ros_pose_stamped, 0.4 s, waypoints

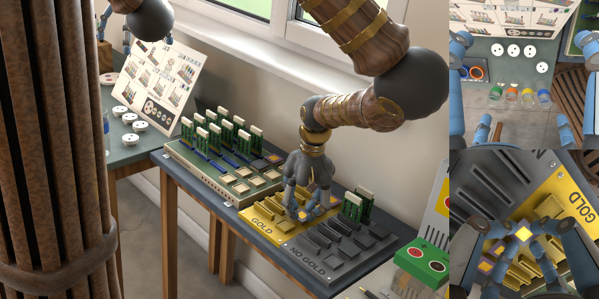R 455 -345 16, 0 0 -100, 31 95 0, 34, tips 0 -27 178, 26 0 178, 0 26 178, -26 0 178. L 597 346 297, 3 2 -100, 49 -87 0, 195, tips 0 110 179, 110 0 179, 0 -110 179, -110 0 179. Base. Camera -545 -709 791, 74 45 -50, 55 -84 5
right_pose: {position: {x: 0.4551, y: -0.3448, z: 0.0160}, orientation: {x: -0.158, y: -0.987, z: -0.001, w: 0.001}}
right_gripper: {position: 0.0341}
right_thumb: {thumb_x: 0.0000, thumb_y: -0.0274, thumb_z: 0.1785}
right_index: {index_x: 0.0264, index_y: 0.0002, index_z: 0.1784}
right_middle: {middle_x: 0.0000, middle_y: 0.0262, middle_z: 0.1783}
right_ring: {ring_x: -0.0262, ring_y: 0.0003, ring_z: 0.1783}
left_pose: {position: {x: 0.5971, y: 0.3460, z: 0.2970}, orientation: {x: -0.968, y: -0.251, z: -0.017, w: 0.004}}
left_gripper: {position: 0.1954}
left_thumb: {thumb_x: 0.0000, thumb_y: 0.1098, thumb_z: 0.1788}
left_index: {index_x: 0.1098, index_y: 0.0000, index_z: 0.1788}
left_middle: {middle_x: 0.0000, middle_y: -0.1098, middle_z: 0.1788}
left_ring: {ring_x: -0.1098, ring_y: 0.0001, ring_z: 0.1788}
base: {forward: 0.0000, left: 0.0000, turn_left: 0.000}

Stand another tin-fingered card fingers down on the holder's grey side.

right_pose: {position: {x: 0.4716, y: -0.3136, z: 0.0506}, orientation: {x: -0.158, y: -0.987, z: 0.000, w: 0.001}}
right_gripper: {position: 0.0280}
right_thumb: {thumb_x: 0.0000, thumb_y: -0.0249, thumb_z: 0.1784}
right_index: {index_x: 0.0241, index_y: -0.0001, index_z: 0.1780}
right_middle: {middle_x: 0.0000, middle_y: 0.0245, middle_z: 0.1780}
right_ring: {ring_x: -0.0238, ring_y: 0.0000, ring_z: 0.1779}
left_pose: {position: {x: 0.5966, y: 0.3466, z: 0.2970}, orientation: {x: -0.968, y: -0.251, z: -0.017, w: 0.003}}
base: {forward: 0.0001, left: -0.0001, turn_left: 0.000}
